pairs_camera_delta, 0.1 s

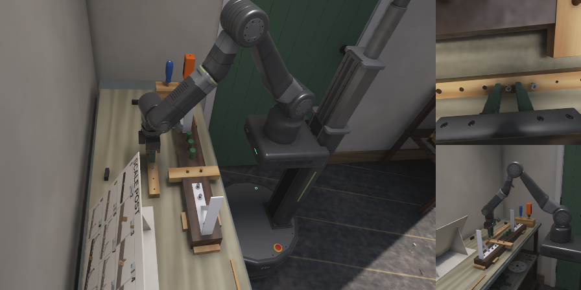R -239 40 1085, -16 70 69, 21 71 -67, 25. Base. Camera 871, 17 -70 -69

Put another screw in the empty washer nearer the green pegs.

position x=+0 y=+0 z=+0 rotation rx=-0.3 ry=-0.2 rz=+0.2 grip=-25 | base forward=+0 left=+0 turn_left=+0.0
